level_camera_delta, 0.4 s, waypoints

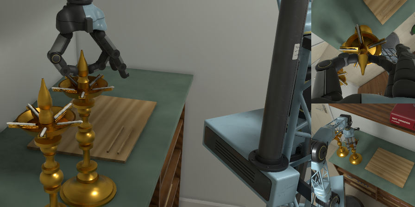R -170 392 999, -1 100 0, 89 1 46, 23, tips 0 -24 157, 30 99 175, 0 22 159, -30 99 175. Base. Camera 756, 1 43 90, 100 -3 0

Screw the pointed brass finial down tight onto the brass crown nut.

R500499500500500500487t500500500i500500500m500500501r500500500 B500500500
